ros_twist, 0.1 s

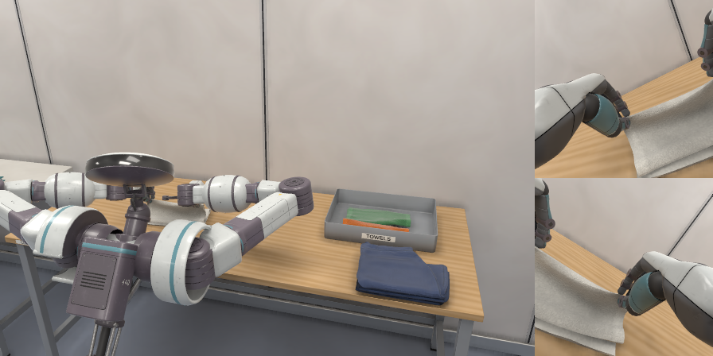R 772 92 892, 47 13 -88, 87 10 48, 1, tips 22 48 152, 30 70 154, 6 70 154. L 749 316 899, 49 -2 -87, -87 -11 -49, 0, tips 23 -49 151, 30 -70 154, 6 -70 154. Base. Camera -904 -743 1799, 88 27 -40, 28 -96 -2

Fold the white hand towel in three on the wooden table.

right_twist: {linear: {x: 0.020, y: 0.001, z: -0.017}, angular: {x: 0.01, y: -0.12, z: 0.00}}
right_gripper: {position: 0.000}
right_thumb: {thumb_x: 0.000, thumb_y: 0.000, thumb_z: 0.000}
right_index: {index_x: 0.000, index_y: 0.000, index_z: 0.000}
right_middle: {middle_x: 0.000, middle_y: 0.000, middle_z: 0.000}
left_twist: {linear: {x: 0.027, y: 0.001, z: -0.018}, angular: {x: 0.01, y: -0.09, z: -0.04}}
left_gripper: {position: 0.000}
left_thumb: {thumb_x: 0.000, thumb_y: 0.000, thumb_z: 0.000}
left_index: {index_x: 0.000, index_y: 0.000, index_z: 0.000}
left_middle: {middle_x: 0.000, middle_y: 0.000, middle_z: 0.000}
cmd_vel: {linear: {x: 0.000, y: 0.000}, angular: {z: 0.00}}
